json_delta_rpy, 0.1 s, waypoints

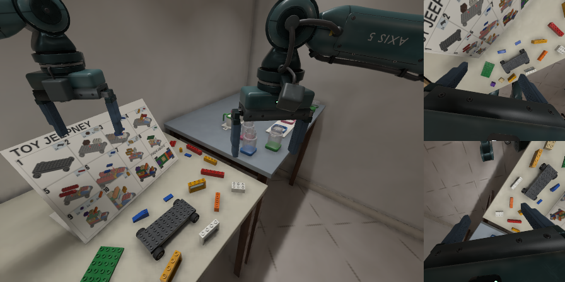R 393 -137 292, 0 0 -100, 0 100 0, 110. L 475 235 310, 0 0 -100, 0 -100 0, 110. Base. Camera 119 -7 488, 84 -7 -53, -8 -100 0

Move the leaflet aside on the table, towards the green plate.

{"right": {"position": {"x": 0.0, "y": -0.1, "z": 0.1}}, "left": {"position": {"x": 0.0, "y": -0.1, "z": 0.1}}, "base": {"forward": 0.6, "left": 0.0, "turn_left": 0.0}}
